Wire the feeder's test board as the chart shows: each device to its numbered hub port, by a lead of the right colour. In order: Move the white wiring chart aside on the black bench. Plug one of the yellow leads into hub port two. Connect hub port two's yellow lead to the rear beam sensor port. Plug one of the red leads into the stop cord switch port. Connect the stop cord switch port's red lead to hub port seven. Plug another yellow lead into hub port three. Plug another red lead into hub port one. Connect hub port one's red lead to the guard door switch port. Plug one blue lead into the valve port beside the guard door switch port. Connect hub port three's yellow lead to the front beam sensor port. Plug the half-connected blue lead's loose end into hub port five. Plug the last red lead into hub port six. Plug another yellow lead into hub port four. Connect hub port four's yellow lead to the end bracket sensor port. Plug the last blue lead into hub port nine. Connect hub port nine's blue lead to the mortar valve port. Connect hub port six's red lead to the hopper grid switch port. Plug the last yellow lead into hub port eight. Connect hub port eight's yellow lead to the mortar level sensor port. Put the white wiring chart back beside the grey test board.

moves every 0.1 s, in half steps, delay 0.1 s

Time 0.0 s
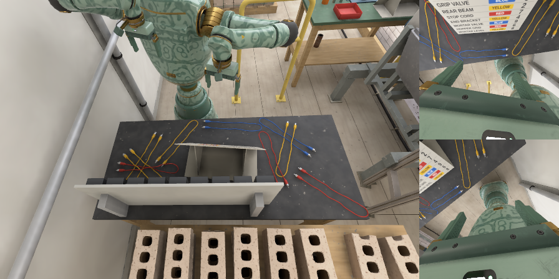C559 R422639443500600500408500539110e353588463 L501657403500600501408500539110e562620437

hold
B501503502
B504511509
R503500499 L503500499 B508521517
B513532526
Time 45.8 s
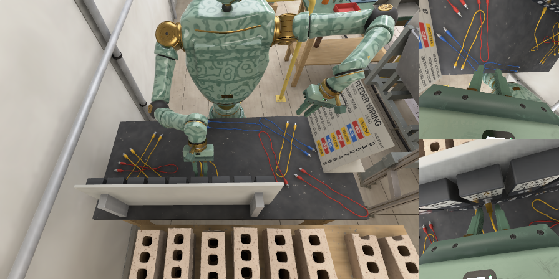C559 R477693325499587450400500501026e429676397 L577668376466594502406466505026e641611432

R501438559e486486492
R502432562e466458479
R501436559e448428469
R500450546e448422473
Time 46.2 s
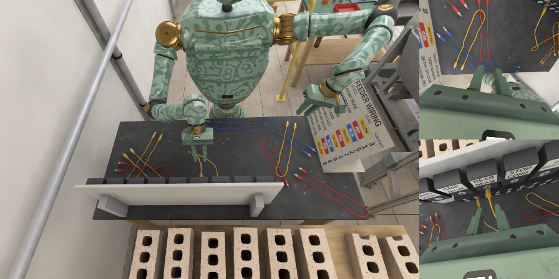C559 R477681337500586449400500500026e425673395 L577668376466594502406466505026e641611432

R499468532e460434481
R499484517e478462490
hold
hold
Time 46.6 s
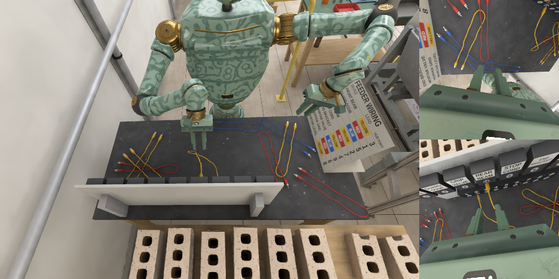C559 R477674344499586449400499501026e417660391 L577668376466594502406466505026e641611432

hold
hold
hold
R500498500
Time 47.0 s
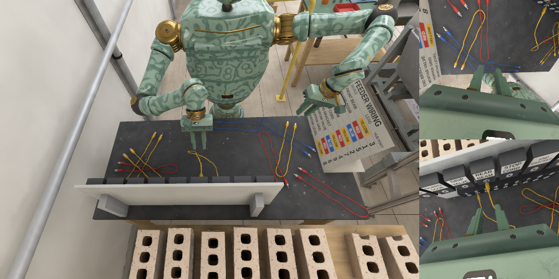C559 R477674344499587450400500501026e417660391 L577668376466594502406466505026e641611432

hold
hold
hold
hold
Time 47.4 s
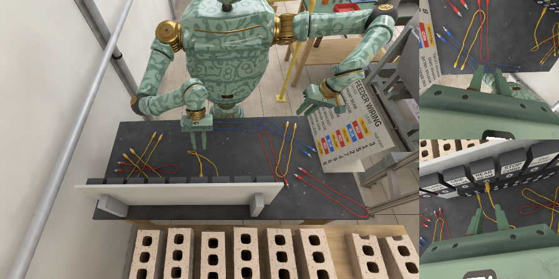C559 R477673344499587450400500501026e417660391 L577668376466594502406466505026e641611432

B500503500
B500510500
B500518500
B500527500
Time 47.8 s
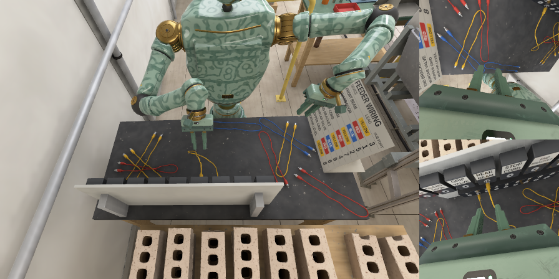C559 R478674344500587450400500501026e418660391 L578668376466594502406466505026e642611432

B499534500
R504498502 B499541500
B499546500
B500550500
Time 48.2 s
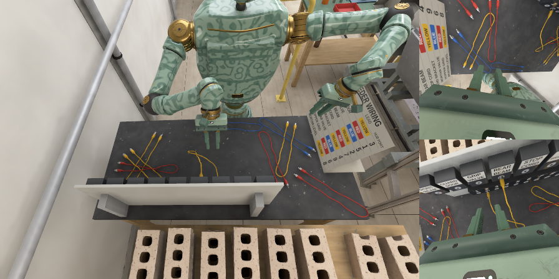C559 R490674344499587450400500501026e432660391 L590668377466594502406466505026e656611433

B500552500
B499553500
B499553500
B499549500
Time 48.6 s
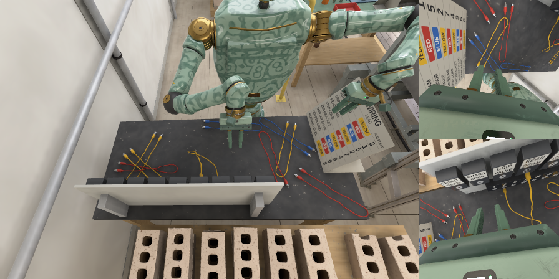C559 R514673344499587450400500501026e454660391 L614668377466594502406466505026e678611433

B499545500
B500538500
B500533500
B500524500
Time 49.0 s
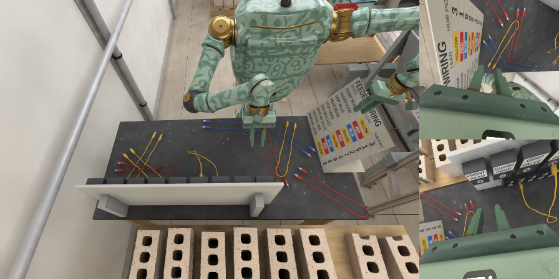C559 R533673345499587450400499501026e473660391 L634668377466594502406466505026e696611433

B500516500
hold
hold
hold
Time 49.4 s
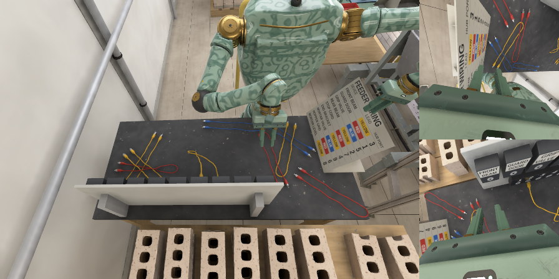C559 R541673345499587450400499501026e480660391 L641668377466594502406465505026e704611433

hold
hold
hold
hold
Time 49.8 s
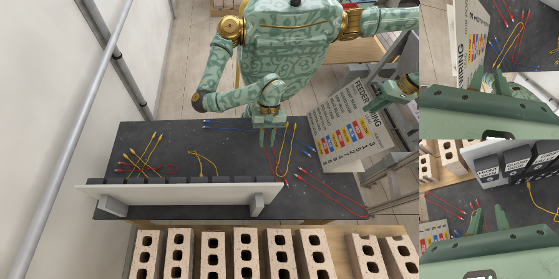C559 R540673345499587450400500501026e480660391 L641668377466594502406466505026e704611433

R503512497500498500506e499502502
R512528492500496500500e503510503
R522552485500494500500e515536511
R529572478500492500500
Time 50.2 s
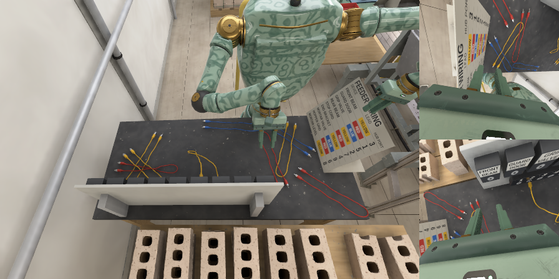C559 R541676344500587450400499499032e480660392 L640668377466594502406466505026e704611433

R533584475498490499500
R538590473498488499500e536562529
R538594473498488499500e535554526
R538592473498488499500
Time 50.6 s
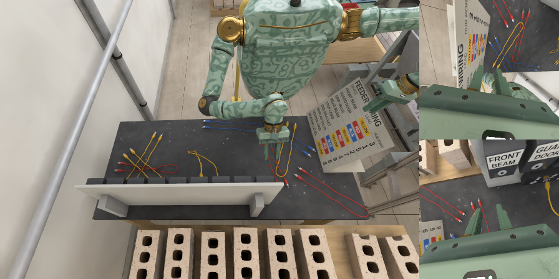C559 R547691339503587450400500494032e487673396 L640668377466594502406466505026e704611433

R538594473498488499500
R538592473498488499500
R537590475498490499500
R532580477498490499500
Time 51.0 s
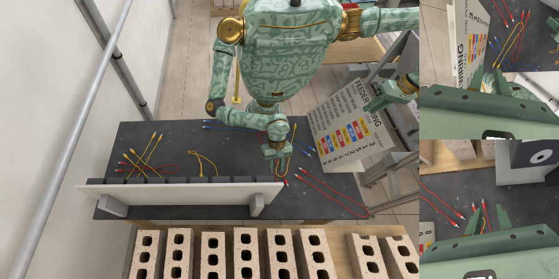C559 R556713333507587451401500484032e493679399 L640668377466594502406466505026e704611433

R525560483498492499500
R516538489498494499500
R506518496
R502506501
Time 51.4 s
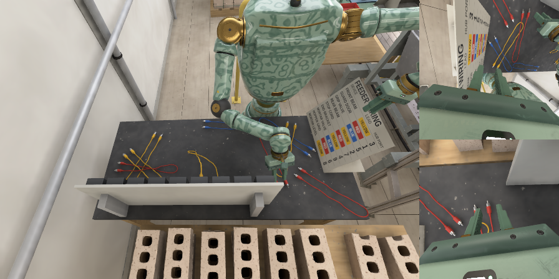C559 R562725329510587451402499479032e499681399 L641668377466594502406466505026e704611433

hold
hold
hold
hold
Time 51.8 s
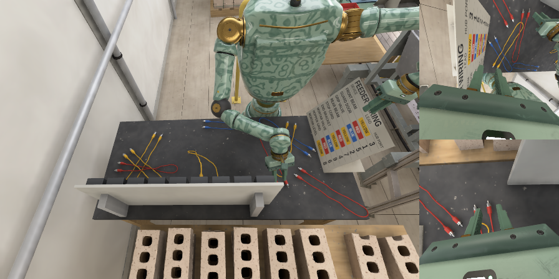C559 R562727329510586451402499478032e499681400 L640668377466594502406466505026e704611433

hold
hold
hold
hold
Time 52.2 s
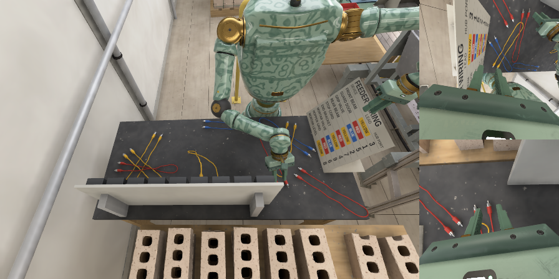C559 R562727329511586451402500478032e499681400 L640668377466594502406466505026e704611433

hold
hold
R503514497500502500497
R507530494500504500500
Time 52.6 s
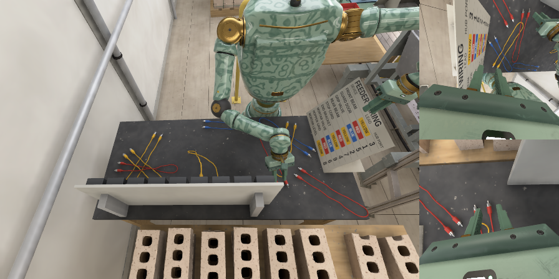C559 R562727329511586451402500478032e499681400 L640668377466594502406466505026e704611433

R507546494500506500500
R505552493500508500500
R504550495e519502502
R503540499
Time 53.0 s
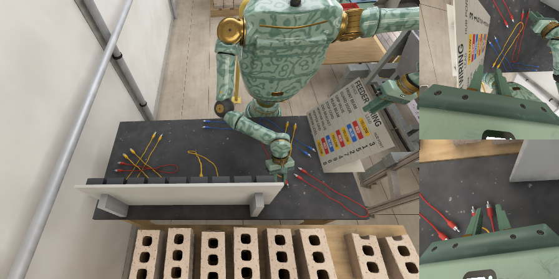C559 R564736327508587451402500482029e503683400 L641668377466594502406466505026e704611433

R500528500
R499520502
hold
hold
